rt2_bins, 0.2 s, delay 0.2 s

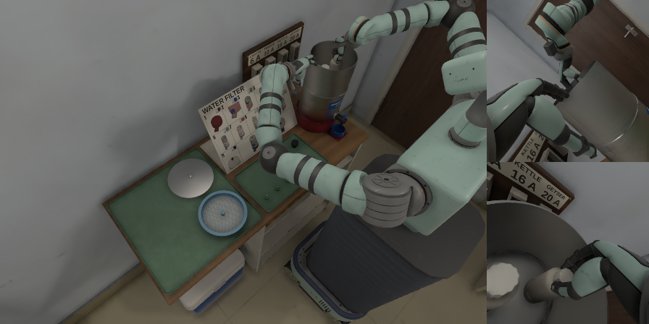R 527 -259 1113, 0 0 -100, 80 -59 0, 22, tips 15 22 105, 17 56 105, 4 58 105. L 533 -86 1127, 2 -58 -81, -3 81 -58, 81, tips 13 10 103, 18 -84 105, 3 -89 105. Base. Camera 31 680 1870, 41 -37 -83, -67 -75 0

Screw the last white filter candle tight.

0 127 128 128 128 128 169 178 128 126 128 128 130 128 128 130 128 128 128 128 128 128 128 35 128 128 128 128 128 128 128 128 128 128 128 128
